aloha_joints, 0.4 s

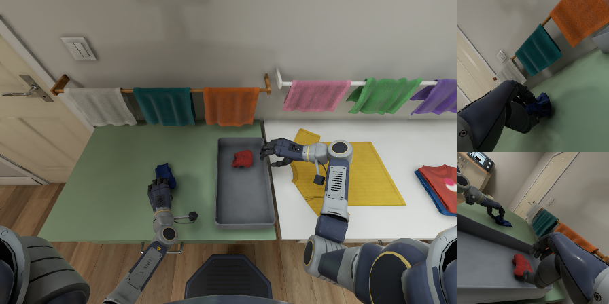R joints 22 18 -2 77 66 -91 -85, 486 -154 953, 17 44 -88, 33 82 47, 37, tips 15 21 124, 21 73 125, 4 73 125, -13 73 122, -28 76 109. L joints -32 -23 14 79 -109 -38 130, 431 257 831, 63 21 -75, -71 -24 -66, 17, tips 16 -36 121, 21 -66 124, 4 -70 124, -12 -69 121, -28 -71 109. Torso joints 708. Base. Head 0 55. Camera 104 0 1559, 57 0 -82, 0 -100 0
[-0.567, -0.399, 0.238, 1.379, -1.910, -0.668, 2.262, 0.17, 0.016, -0.036, 0.121, 0.021, -0.066, 0.124, 0.004, -0.070, 0.124, -0.012, -0.069, 0.121, -0.028, -0.071, 0.109, 0.391, 0.314, -0.032, 1.344, 1.144, -1.593, -1.485, 0.38, 0.015, 0.021, 0.124, 0.021, 0.073, 0.125, 0.004, 0.073, 0.125, -0.013, 0.073, 0.122, -0.028, 0.076, 0.109, 0.708, 0.000, 0.000, 0.000, 0.000, 0.961]

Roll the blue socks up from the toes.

[-0.601, -0.385, 0.257, 1.330, -1.968, -0.711, 2.335, 0.00, 0.016, -0.044, 0.120, 0.020, -0.058, 0.123, 0.004, -0.063, 0.124, -0.012, -0.062, 0.122, -0.028, -0.065, 0.109, 0.391, 0.314, -0.032, 1.344, 1.144, -1.593, -1.485, 0.39, 0.015, 0.021, 0.124, 0.021, 0.072, 0.125, 0.004, 0.073, 0.125, -0.013, 0.073, 0.122, -0.028, 0.075, 0.109, 0.708, 0.000, 0.000, 0.000, 0.000, 0.961]
